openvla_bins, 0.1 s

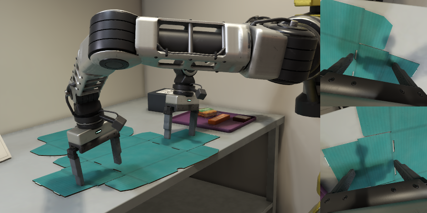R 62 84 1311, -7 99 11, -67 3 -74, 110. L -149 154 1033, 12 93 35, -66 33 -67, 110. Base. Camera 406, -3 -97 -23

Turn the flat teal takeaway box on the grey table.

123 127 135 128 117 128 255 135 128 128 127 118 127 255 128 128 128
